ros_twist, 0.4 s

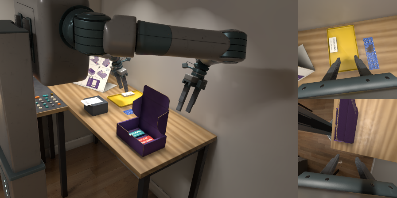R 567 -222 243, -34 0 -94, 94 -1 -34, 66. L 643 381 106, 33 -1 -95, -1 -100 0, 57. Base. Camera -283 -891 766, 62 67 -42, 76 -64 10

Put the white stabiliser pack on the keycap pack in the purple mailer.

right_twist: {linear: {x: 0.000, y: 0.000, z: 0.000}, angular: {x: 0.00, y: 0.00, z: 0.00}}
right_gripper: {position: 0.066}
left_twist: {linear: {x: 0.173, y: 0.145, z: -0.040}, angular: {x: 0.00, y: -0.01, z: 0.00}}
left_gripper: {position: 0.057}
cmd_vel: {linear: {x: 0.000, y: 0.000}, angular: {z: 0.000}}
